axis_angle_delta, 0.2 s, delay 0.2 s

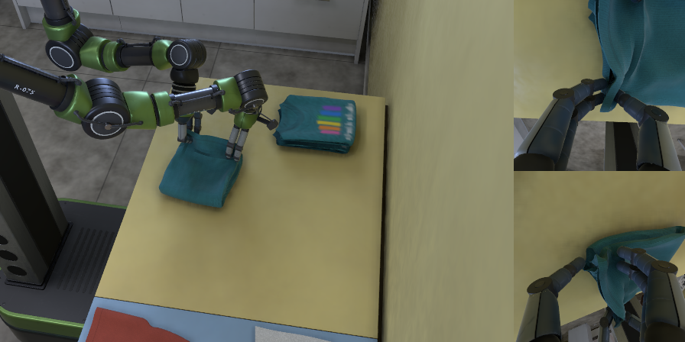R 556 103 802, -20 -24 -95, -10 -96 27, 45, tips 0 -29 146, 12 33 147, -12 33 147. L 431 114 828, 6 9 -99, -13 -99 -10, 0, tips 0 21 143, 12 2 144, -12 5 144. Base. Camera 777 -929 1994, -10 63 -77, 99 16 0

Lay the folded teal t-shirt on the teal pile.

right position: -0.2 0.6 0.2; rotation: -1.00 -0.08 -0.04 3.8; gripper: 5.3; thumb: 0.0 -0.7 0.0; index: 0.0 0.1 0.0; middle: 0.0 0.1 0.0
left position: 0.0 0.0 0.0; gripper: 0.0; thumb: 0.0 -2.0 -0.8; index: 0.0 1.4 -0.9; middle: 0.0 1.4 -0.8
base: 0.0 0.0 0.0
